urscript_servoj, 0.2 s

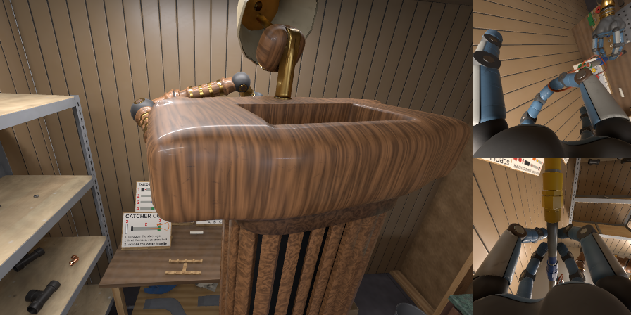R joints 93 -4 -55 105 88 -98 -123, 585 -241 468, 49 87 0, -62 35 71, 30, tips 0 -24 178, 25 2 178, 1 25 178, -24 -1 178. L joints 18 95 -68 118 70 -74 100, 588 -226 867, 42 -61 -67, -88 -11 -45, 0, tips 0 7 163, 121 0 175, 0 -8 163, -121 0 174. Torso joints 744. Base. Camera -453 298 1127, 86 -33 -39, -33 -94 5
servoj([1.6156, -0.0731, -0.9663, 1.8250, 1.5433, -1.7161, -2.1455]) # right
rq_move(216) # right
set_thumb([0.000, -0.024, 0.178]) # right
set_index([0.025, 0.002, 0.178]) # right
set_middle([0.001, 0.025, 0.178]) # right
set_ring([-0.024, -0.001, 0.178]) # right
servoj([0.3062, 1.6597, -1.1823, 2.0547, 1.2243, -1.2861, 1.7430]) # left
rq_move(255) # left
set_thumb([0.000, 0.007, 0.163]) # left
set_index([0.121, 0.000, 0.175]) # left
set_middle([0.000, -0.008, 0.163]) # left
set_ring([-0.121, 0.000, 0.174]) # left
set_torso([0.744])
set_base([0.000, 0.000, 0.0000])

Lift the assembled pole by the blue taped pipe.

servoj([1.6153, -0.0731, -0.9663, 1.8248, 1.5433, -1.7160, -2.1446]) # right
rq_move(236) # right
set_thumb([0.000, -0.017, 0.175]) # right
set_index([0.012, -0.001, 0.172]) # right
set_middle([-0.001, 0.014, 0.173]) # right
set_ring([-0.013, 0.000, 0.173]) # right
set_thumb([0.000, 0.004, 0.161]) # left
set_index([0.122, 0.000, 0.174]) # left
set_middle([0.000, -0.002, 0.159]) # left
set_ring([-0.122, 0.000, 0.174]) # left
set_base([0.000, 0.000, -0.0003])
